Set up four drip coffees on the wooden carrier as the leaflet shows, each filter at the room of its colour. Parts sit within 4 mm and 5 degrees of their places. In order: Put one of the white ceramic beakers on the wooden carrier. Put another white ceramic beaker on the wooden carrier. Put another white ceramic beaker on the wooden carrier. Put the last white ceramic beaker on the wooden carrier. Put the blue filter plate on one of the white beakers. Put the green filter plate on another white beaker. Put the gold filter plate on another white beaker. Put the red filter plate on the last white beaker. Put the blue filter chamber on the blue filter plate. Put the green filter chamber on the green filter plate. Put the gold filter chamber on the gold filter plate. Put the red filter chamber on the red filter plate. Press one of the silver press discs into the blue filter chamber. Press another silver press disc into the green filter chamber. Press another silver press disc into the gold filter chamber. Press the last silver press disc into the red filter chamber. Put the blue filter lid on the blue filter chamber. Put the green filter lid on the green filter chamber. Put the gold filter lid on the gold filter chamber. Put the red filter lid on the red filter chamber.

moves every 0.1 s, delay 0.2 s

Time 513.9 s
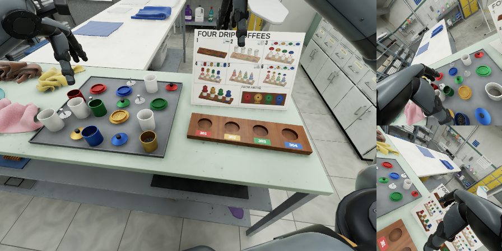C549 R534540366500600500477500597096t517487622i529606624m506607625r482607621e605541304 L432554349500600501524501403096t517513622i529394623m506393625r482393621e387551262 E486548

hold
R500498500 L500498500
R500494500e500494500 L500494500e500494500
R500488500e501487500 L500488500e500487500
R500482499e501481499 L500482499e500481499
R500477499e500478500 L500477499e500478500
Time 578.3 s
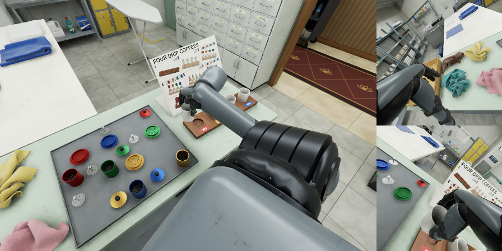C551 R507625376500600499446500584050t517514624i527581625m506580625r486543556e583603297 L359573195500600500589500455096t517513622i529394623m506393625r482393621e430579132 E448550

R515528511500503499500
R506525504
R501518500
R499511499
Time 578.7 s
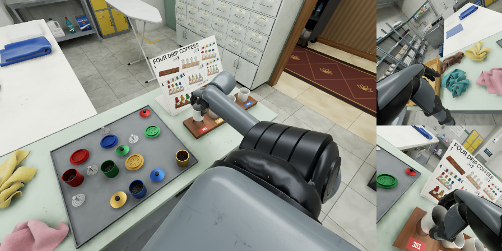C551 R517636384500600499452501587050t517514624i527581625m506580625r486543556e583604293 L359573195500600500589500455096t517513622i529394623m506393625r482393621e430579131 E448550

R499506500
R500503500
hold
hold
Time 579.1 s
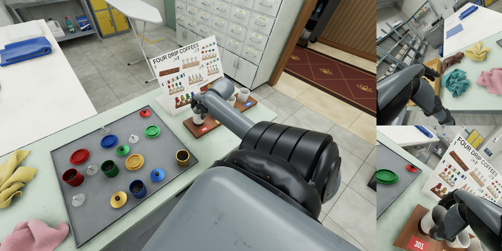C551 R517640384500600500452500587050t517514624i527581625m506580625r486543556e583605292 L359573195500600500589500455096t517513622i529394623m506393625r482393621e430579132 E448550

hold
R500504500
R500509500
R500508500
R500506500
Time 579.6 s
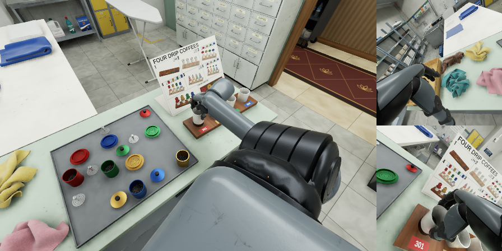C551 R517641384500600500452500588050t517514624i527581625m506580625r486543556e583605292 L359573195500600500589500455096t517513622i529394623m506393625r482393621e430579132 E448550

R500507499
R500508499
R500507500
R500505500
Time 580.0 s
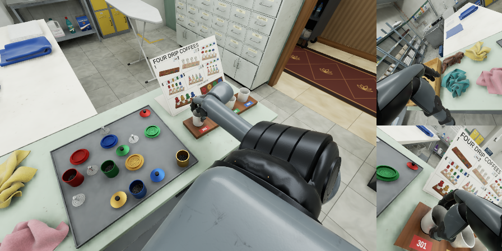C551 R517645384500600500452500587050t517514624i527581625m506580625r486543556e582606291 L359573195500600500589500455096t517513622i529394623m506393625r482393621e430578131 E448550

R500503500
hold
hold
Rt501510499i500495499m500495499
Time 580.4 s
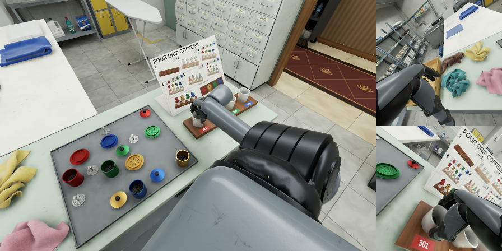C551 R517647384500600500452500588050t517514624i527580625m506580625r486543556e582606290 L359573195500600500589500455096t517513622i529394623m506393625r482393621e430579131 E448550

R500500500t500504500i500498500m500498500
R500499500t500499500i500501500m500501500
Rt500499500i500501500
Rt500498500i500502500m500502500
Rt500498500i500502500m500503500
Rt500495500i500504500m500505500r500499502
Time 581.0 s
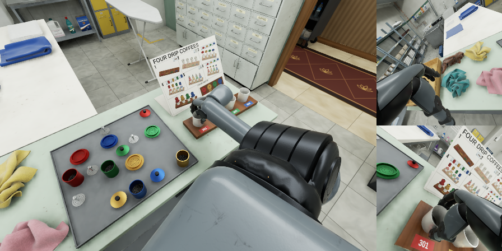C551 R517647384500600500452500588053t517512624i527582625m506581625r486543556e582606290 L359573195500600500589500455096t517513622i529394623m506393625r482393621e430579131 E448550

Rt500496500i500502500m500503500r500499505
R500499500t500498500r500499505
R500495500r500499505
R500488500t500502500i500498500m500498500r500498506
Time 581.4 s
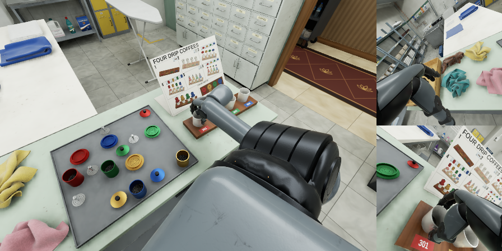C551 R517647384500600500452500587061t517508624i527585625m506585625r487542559e582606290 L359573195500600500589500455096t517513622i529394623m506393625r482393621e430579132 E448550

R500480500i500499500
R497474499t500507500i500497500m500496500r500500501
R484474496500497501500t500500499i500499500m500499500r500500501
R469478493500495501500t500505500i500497500m500497500r500500499
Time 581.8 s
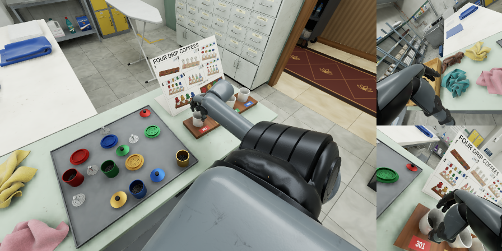C551 R517640384500600500452500588058t517509624i527584625m506584625r487540566e582605291 L359573195500600500589500455096t517513622i529394623m506393625r482393621e430579132 E448550

R458486490500493500500t500498500i500501500m500501500r500500501
R451493488500491500500t500498500r500500501
R448498487500489500500m500502500
R448501487501488500500
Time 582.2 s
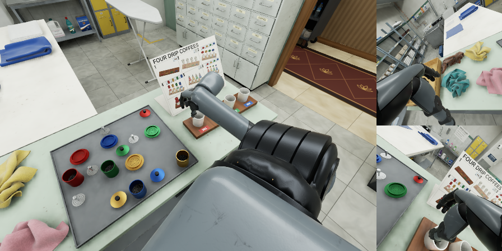C551 R503633380500600500444500583054t517512624i527582625m506582625r487540566e580605297 L359573195500600500589500455096t517513622i529394623m506393625r482393621e430579132 E448550

R448502487501487501500
R448502487500486501500
R449504487500486501500
R449505487500486501500
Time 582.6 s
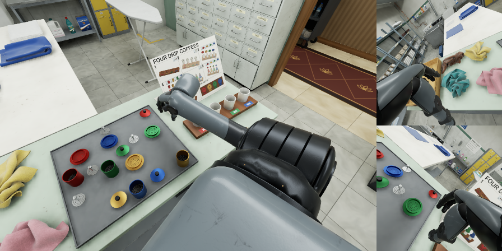C551 R480633374500600501430499571057t517510624i527584625m506583625r487540567e570607307 L359573195500600500589500455096t517513622i529394623m506393625r482393621e430579132 E448550

R449505487500485501500
R449505487500485501500
R449507486500486501500
R449508486500487501500
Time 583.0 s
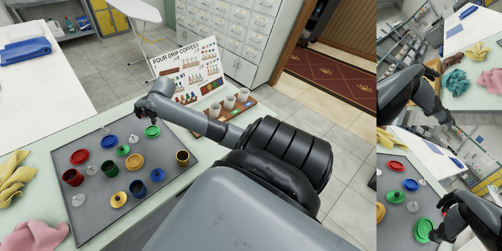C551 R457635369499600501416499554057t517510624i527584625m506583625r487540567e558608316 L359573195500600500589500455096t517513622i529394623m506393625r482393621e430579132 E448550

R449508486500487501500
R449509487500488501500
R450510487500490501500
R451512487500491501500
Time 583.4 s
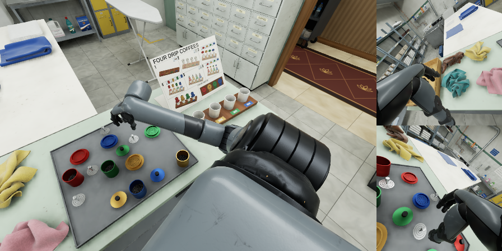C551 R435639363499600500407499536057t517510624i527584625m506583625r487540567e542608322 L359573195500600500589500455096t517513622i529394623m506393625r482393621e430579132 E448550

R460513489500493501500
R470513491500496502500
R484512495500498502500
R496510499
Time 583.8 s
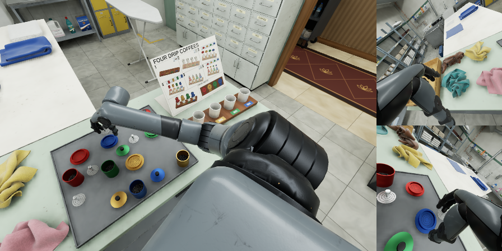C551 R416644358499600500403499525057t517510624i527584625m506583625r487540567e525606324 L359573195500600500589500455096t517513622i529394623m506393625r482393621e430579132 E448550

R501506500
R501503500
hold
hold
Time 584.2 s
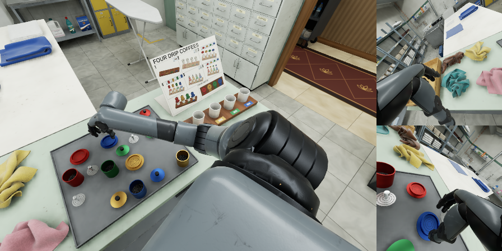C551 R413648357498600500403498524057t517510624i527584625m506583625r487540567e521607322 L359573195500600500589500455096t517513622i529394623m506393625r482393621e430579131 E448550

hold
hold
R501507500
R501515500
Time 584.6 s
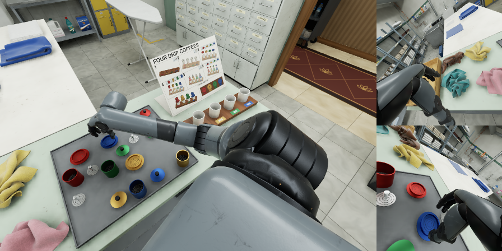C551 R413648357497600500403497524057t517510624i527584625m506583625r487540567e522607322 L359573195500600500589500455096t517513622i529394623m506393625r482393621e430579132 E448550

R500518500
R500516501
R500513500
R500510499
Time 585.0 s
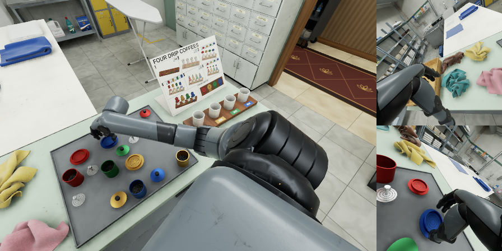C551 R414654358497600500403498524057t517510624i527584625m506583625r487540567e521607321 L359573195500600500589500455096t517513622i529394623m506393625r482393621e430579132 E448550

R500506499
R500504500
R501503500500500499500
R501503500
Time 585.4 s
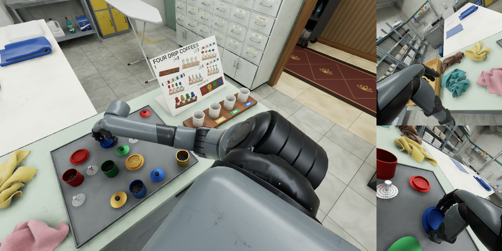C551 R413657358497600500403497524058t517509624i527584625m506583625r487540567e521608320 L359573195500600500589500455096t517513622i529394623m506393625r482393621e430579132 E448550

hold
Rt500504500i500498500m500497500
Rt500506500i500495500m500495500
hold
Rt500501500i500500499m500499500
Rt501506500i500499500m500499500r500500499
Rt501511500i500496500m500497500r500500497
Rt501513499i500494500m500495499
Rr500500497
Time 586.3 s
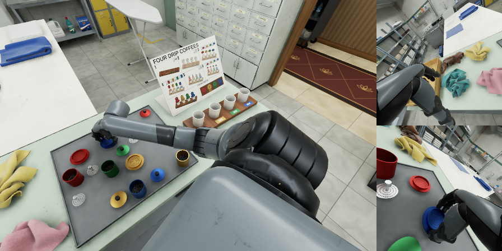C551 R413657358498600501403498524056t516510624i527583624m506582624r487540566e521608321 L359573195500600500589500455096t517513622i529394623m506393625r482393621e430579132 E448550

Rt501513499i500493500m500493499r500500497
R500503501500500500500r500500497
hold
Rr500500497
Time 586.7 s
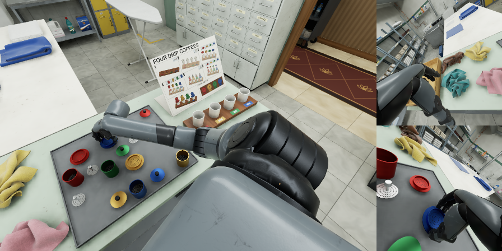C551 R413657358498600501403498524054t516512624i527582625m506582624r487540562e521608321 L359573195500600500589500455096t517513622i529394623m506393625r482393621e430579132 E448550

hold
R501499500
R502494500m500494499r500501498
R504486503
R509480504500501500500
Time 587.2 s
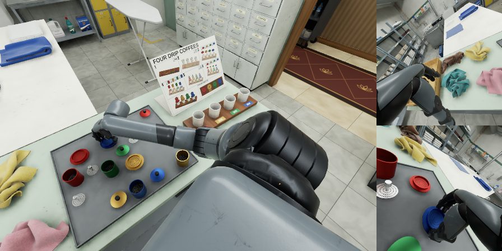C551 R414657358498600501403498524053t516512624i527582625m506581624r487540559e521608321 L359573195500600500589500455096t517513622i529394623m506393625r482393621e430579132 E448550

R521478509500503500500r500501499
R532479514500504500500
R541482517500506500500
R546485520500508500500
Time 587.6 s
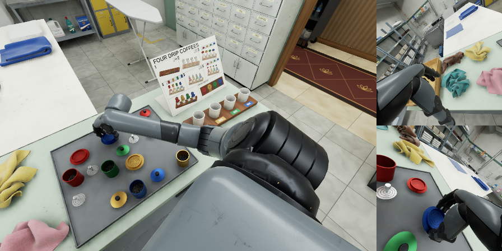C551 R418650360498600501403498526053t516512624i527582625m506581624r487542557e526608322 L359573195500600500589500455096t517513622i529394623m506393625r482393621e430578132 E448550

R549488521499508500500
R549489521499509499500
R549489521500510499500
R549490521500511500500
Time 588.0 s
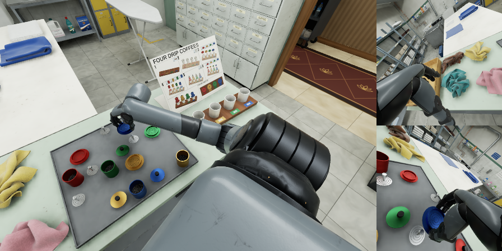C551 R437643368497600501407497536053t516512624i527582625m506581624r487542557e542607322 L359573195500600500589500455096t517513622i529394623m506393625r482393621e430578131 E448550

R550491521500511500500
R550492521500512499500
R550492521499512499500
R549492521500512499500
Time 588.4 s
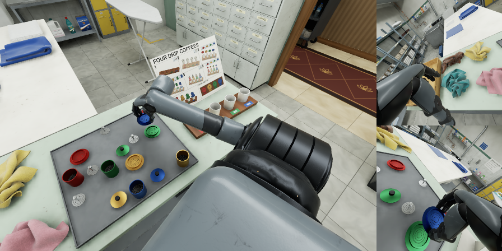C551 R459638377497600501414497550053t516512624i527582625m506581624r487542557e557605319 L359573195500600500589500455096t517513622i529394623m506393625r482393621e430579132 E448550

R549492521500513499500
R550493521500514500500
R550493521500513500500
R550494521500513499500
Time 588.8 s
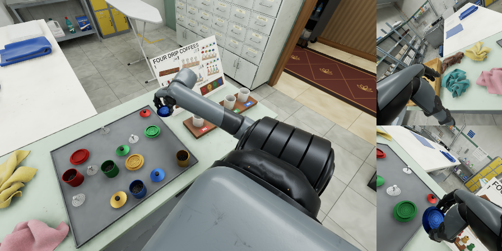C551 R481635386498600501425498566053t516512624i527582625m506581624r487542557e569603315 L359573195500600500589500455096t517513622i529394623m506393625r482393621e430579132 E448550

R549494521500514499500
R549495520500514499500
R550495520500513500500
R550495521500513500500
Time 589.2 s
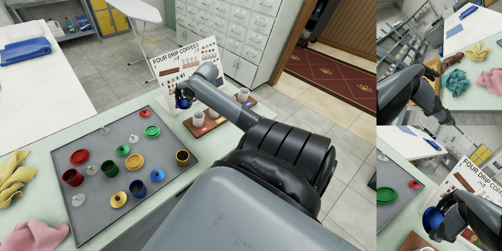C551 R503631395498600502440497580053t516512624i527582625m506581624r487542557e577601309 L359573195500600500589500455096t517513622i529394623m506393625r482393621e430579132 E448550

R550495521500513499500
R550495521500513499500
R549496521500512500500
R549497520500512500500
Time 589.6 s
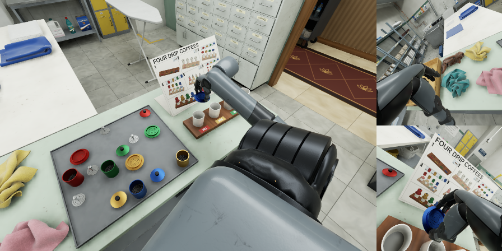C551 R525629405499600502457498590053t516512624i527582625m506581624r487542557e582599306 L359573195500600500589500455096t517513622i529394623m506393625r482393621e430579132 E448550

R550498520500511499500
R550498520500511499500
R549498520500510500500
R548498521500509500500
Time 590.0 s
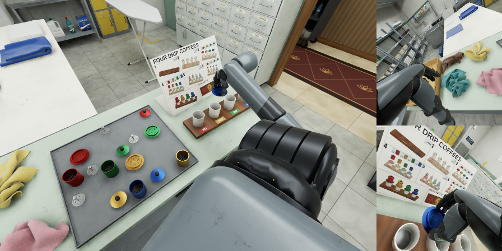C551 R547628414499600502474498596053t516512624i527582625m506581624r487542557e584597306 L359573195500600500589500455096t517513622i529394623m506393625r482393621e430579132 E448550

R549499521500509499500
R548501520501508499500
R540505516501506499500
R529508513501504500500
